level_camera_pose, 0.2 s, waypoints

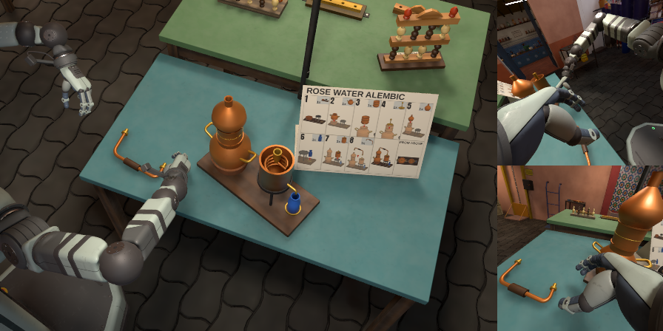R -221 1269 782, -52 77 37, 59 0 81, 56, tips 13 5 105, 20 73 106, 5 74 105, -8 34 55. L -471 1112 874, -22 86 -47, -88 3 47, 45, tips 13 -11 105, 20 -68 105, 5 -68 105, -8 -34 56. Base. Camera 1427, 1 85 53, 100 -1 0
R445817446448577537559500581056t500500500i500500500m500500500r500500500 L382778468478586453412503547045t500500500i500500500m500500500r500500500 B500500500

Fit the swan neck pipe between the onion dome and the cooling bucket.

R445817445449577538560500580056m500501500 L382778468478586453412504548045t500501500r500500499
